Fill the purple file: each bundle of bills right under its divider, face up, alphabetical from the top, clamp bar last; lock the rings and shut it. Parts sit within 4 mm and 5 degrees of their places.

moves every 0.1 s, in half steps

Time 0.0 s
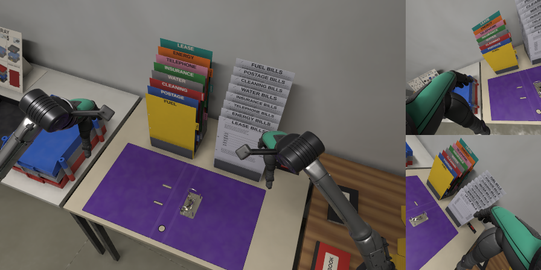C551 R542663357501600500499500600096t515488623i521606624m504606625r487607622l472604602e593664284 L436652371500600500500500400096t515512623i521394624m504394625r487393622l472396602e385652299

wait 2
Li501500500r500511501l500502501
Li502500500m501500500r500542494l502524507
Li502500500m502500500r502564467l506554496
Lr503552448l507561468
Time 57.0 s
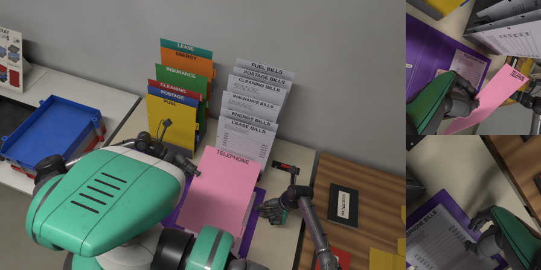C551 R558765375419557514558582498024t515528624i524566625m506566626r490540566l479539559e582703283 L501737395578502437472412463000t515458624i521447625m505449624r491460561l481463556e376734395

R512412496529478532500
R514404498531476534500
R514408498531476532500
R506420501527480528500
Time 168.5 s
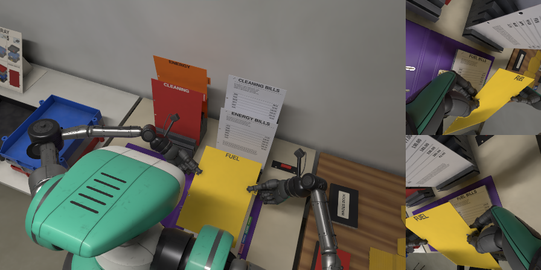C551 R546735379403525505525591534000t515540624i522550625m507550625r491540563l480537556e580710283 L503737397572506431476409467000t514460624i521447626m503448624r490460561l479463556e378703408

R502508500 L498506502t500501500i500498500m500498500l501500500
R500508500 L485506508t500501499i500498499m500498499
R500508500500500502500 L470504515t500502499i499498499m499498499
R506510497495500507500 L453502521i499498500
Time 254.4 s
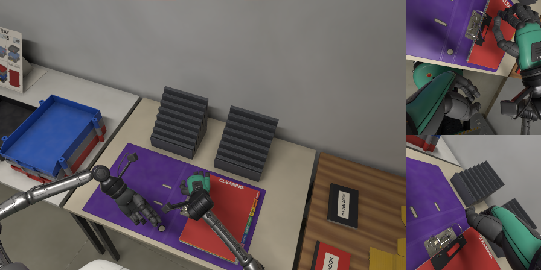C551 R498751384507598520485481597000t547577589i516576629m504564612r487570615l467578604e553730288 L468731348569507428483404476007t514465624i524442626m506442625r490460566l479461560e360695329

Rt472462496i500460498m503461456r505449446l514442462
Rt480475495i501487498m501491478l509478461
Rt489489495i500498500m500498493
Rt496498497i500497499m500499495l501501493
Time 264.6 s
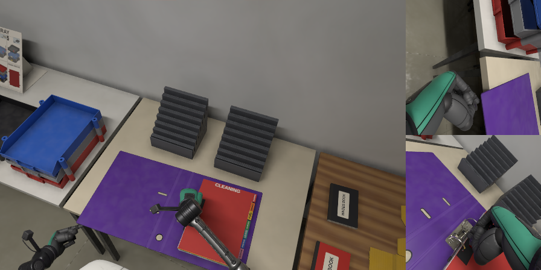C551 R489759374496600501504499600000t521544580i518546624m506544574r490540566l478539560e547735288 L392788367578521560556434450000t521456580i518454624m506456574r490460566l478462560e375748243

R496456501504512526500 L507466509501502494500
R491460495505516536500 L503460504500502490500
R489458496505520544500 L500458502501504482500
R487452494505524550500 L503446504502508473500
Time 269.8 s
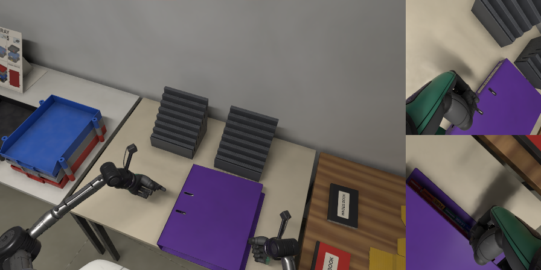C551 R545773348426556537560580500000t521544580i517547624m506544574r490540566l478539560e567745246 L470755387586548481531423444000t521456580i518453624m506456574r490460566l478462560e372730328

R523506492 L510576499490492530500
R525508490 L519568495493494521500
R525506490 L525558492496496515500
R515502494 L519536493
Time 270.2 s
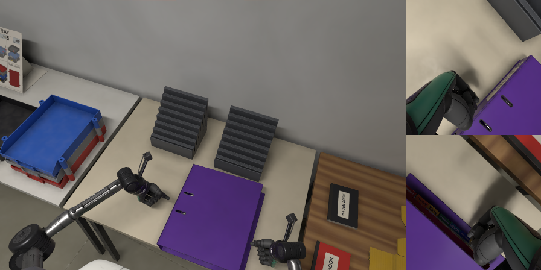C551 R550774346426556537560580500000t521544580i517548624m506544574r490540566l478539560e568744244 L473770386577560481545426450000t521456580i518453624m506456574r490460566l478462560e380734331

L508512497
R500498498
hold
R502498498 L502500500
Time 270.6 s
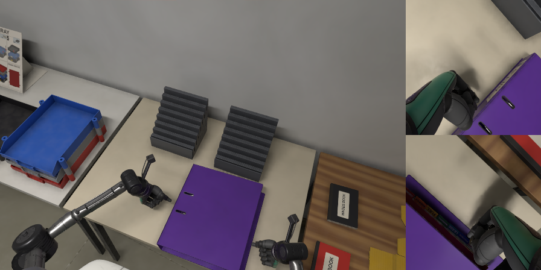C551 R551774346426556537560580500000t521544580i517548624m506544574r490540566l478539560e569744243 L474771386577561481546427450000t521456580i518453624m506456574r490460566l478462560e381735331

R511494490 L508500499
R521486481 L514502500
R524474472 L516500500500502500500
R520464469 L518502499
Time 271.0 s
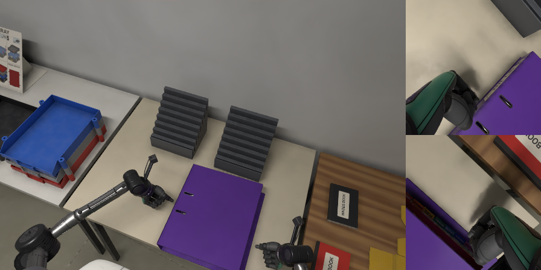C551 R554772342426556537560580500000t521544580i517548624m506544574r490540566l478539560e570743240 L477772386577561481546427450000t521456580i518453624m506456574r490460566l478462560e383736332

R512452470 L518502497500502500500
R504446473 L518502497
R500442476 L516502500500502500500
R498440476 L516502500
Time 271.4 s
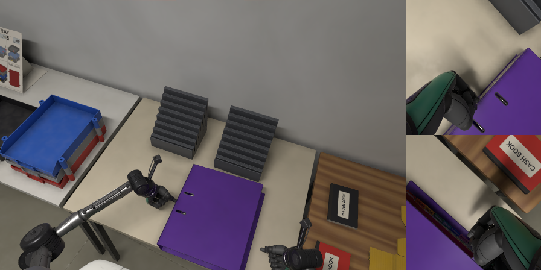C551 R556761337426556537560580500000t521544580i517548624m506544574r490540566l478539560e573739236 L480772386576561480545427449000t521456580i517453624m506456574r490460566l478462560e386736332

R498440474 L518502499500502500500
R500440474 L516500498
R500442474 L508500499
R498444476 L498498500
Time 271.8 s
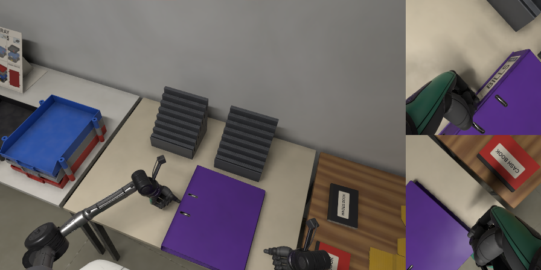C551 R556750331426556537560580500000t521544580i517548624m506544574r490540566l478539560e576735234 L483773385576561479545427449000t521456580i517453624m506456574r490460566l478462560e388737333

R497452480e513480492 L483494507e486488502
R500464486e515474490 L465484511
R499480492e511480492 L449472512
L440462507
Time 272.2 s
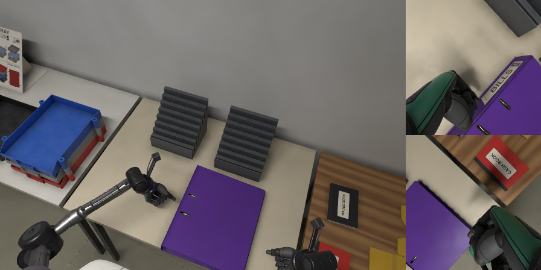C551 R556742328426556537560580500000t521544580i517548624m506544574r490540566l478539560e578731232 L477770387576561479545427449000t521456580i517453624m506456574r490460566l478462560e384734333

L439450497
L441438487
L438424475
L432414468
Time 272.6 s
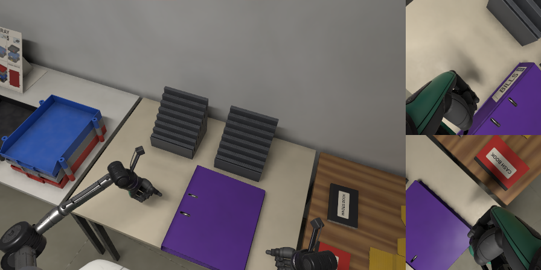C551 R556742328426556537560580500000t521544580i517548624m506544574r490540566l478539560e579731232 L465758385576561480545427449000t521456580i517453624m506456574r490460566l478462560e373728330

L435414469
L441424472
L457444480
L472462486
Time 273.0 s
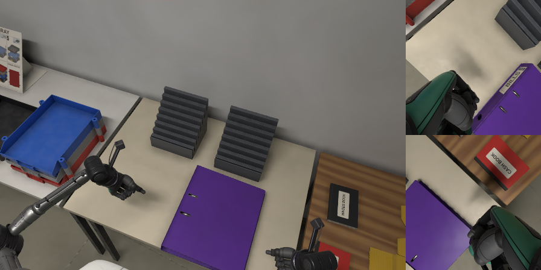C551 R555742328426556537560580500000t521544580i517548624m506544574r490540566l478539560e579731232 L453743379576561480545427449000t521456580i517453624m506456574r490460566l478462560e362719326

L487480494
L495492497
hold
hold
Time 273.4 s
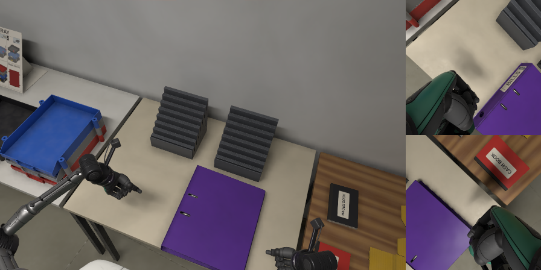C551 R556742328426556537560580500000t521544580i517548624m506544574r490540566l478539560e579731232 L451740378576561479545427449000t521456580i517453624m506456574r490460566l478462560e361718325

hold
hold
hold
hold
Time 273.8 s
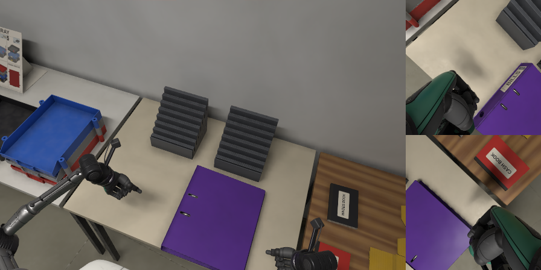C551 R555742328426556537560580500000t521544580i517548624m506544574r490540566l478539560e579731232 L451740378576561479545427449000t521456580i517453624m506456574r490460566l478462560e361718325

hold
hold
hold
hold
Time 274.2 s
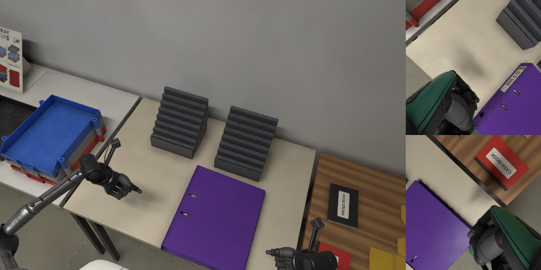C551 R556742328426556537560580500000t521544580i517548624m506544574r490540566l478539560e579731232 L451740378576561479545427449000t521456580i517453624m506456574r490460566l478462560e361718325

done
